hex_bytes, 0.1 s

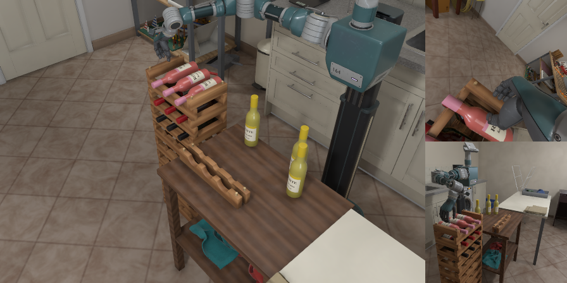R -226 902 1580, 12 99 -6, -67 13 73, 40, tips 15 19 125, 21 74 125, 4 74 126, -12 75 122, -28 77 109. Base. Camera 1146, -1 67 74, 100 1 0

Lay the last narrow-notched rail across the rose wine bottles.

87B6F07CE7D67EB74295C800800800800800800800800800800800800800800800800800800
